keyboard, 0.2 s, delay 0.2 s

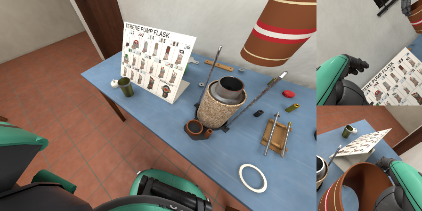R 341 67 349, -1 100 1, -90 -1 44, 96, tips 15 -21 117, 21 119 115, 4 118 119, -12 115 117, -28 111 97. L -246 -22 348, 29 93 22, -75 36 -55, 96, tips 15 12 123, 21 -106 124, 4 -106 125, -13 -107 122, -28 -104 102. Base. Head 19 41. Camera 449, -6 81 58, 100 8 0

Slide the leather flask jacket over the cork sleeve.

R> a33 r29 s27 q7
